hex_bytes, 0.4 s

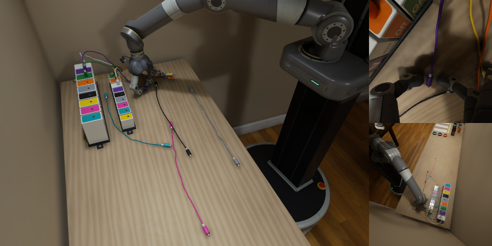R -196 805 1057, 6 100 -4, 48 0 87, 25, tips 0 -26 158, 30 125 157, 0 22 160, -30 125 157. Base. Camera 813, 0 70 71, 100 0 0

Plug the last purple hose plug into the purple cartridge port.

80F7FF83F800800800EB68008378028008008008007B77FC800800800800800800
